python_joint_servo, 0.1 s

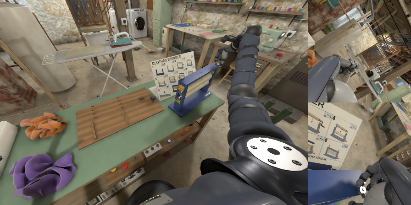R joints 63 54 10 52 28 -91 -18, 536 -706 271, 0 0 -100, 92 -38 0, 20, tips 15 20 125, 16 67 124, 6 44 74, -10 41 66, -21 40 59. L joints -22 14 42 138 81 -37 56, 414 342 290, 67 -72 17, -73 -68 -3, 96, tips 15 12 123, 21 -106 124, 4 -106 125, -13 -107 122, -28 -104 102. Torso joints 650. Base. Head -26 46. Camera 123 -34 583, 63 -30 -72, -43 -90 0
right.servo_j([1.105, 0.935, 0.176, 0.913, 0.483, -1.589, -0.316])
right.gripper.move(0.020)
right.move_thumb(0.015, 0.020, 0.125)
right.move_index(0.016, 0.067, 0.124)
right.move_middle(0.006, 0.044, 0.074)
right.move_ring(-0.010, 0.041, 0.066)
right.move_little(-0.021, 0.040, 0.059)
left.servo_j([-0.384, 0.243, 0.736, 2.416, 1.414, -0.645, 0.973])
left.gripper.move(0.096)
left.move_thumb(0.015, 0.012, 0.123)
left.move_index(0.021, -0.106, 0.124)
left.move_middle(0.004, -0.106, 0.125)
left.move_ring(-0.013, -0.107, 0.122)
left.move_little(-0.028, -0.104, 0.102)
torso.move(0.650)
base.move(0.000, 0.000, 0.000)
head.move(-0.450, 0.798)

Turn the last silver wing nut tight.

right.servo_j([1.125, 0.967, 0.179, 0.857, 0.491, -1.566, -0.365])
right.gripper.move(0.022)
right.move_index(0.015, 0.073, 0.126)
right.move_middle(0.006, 0.043, 0.074)
left.servo_j([-0.386, 0.242, 0.737, 2.420, 1.414, -0.646, 0.974])
base.move(0.000, 0.000, 0.001)
